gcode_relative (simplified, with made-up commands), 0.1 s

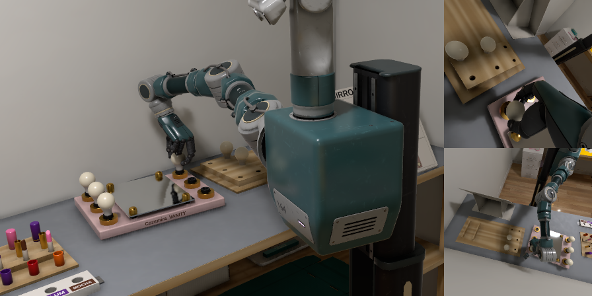R 101 -766 90, 15 -19 -97, -60 76 -24, 36, tips 16 21 124, 23 71 125, 6 71 125, -10 43 56, -22 41 51. Base. Camera 510 845 677, -31 -90 -32, -94 34 -7

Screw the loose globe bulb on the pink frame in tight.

G91 G1 X0.0 Y0.0 Z0.0 A0.0 B0.0 C0.0 S21.7
M100 (thumb) 0.0 -12.0 3.0
M100 (index) 1.0 6.0 1.0
M100 (middle) 0.0 6.0 2.0
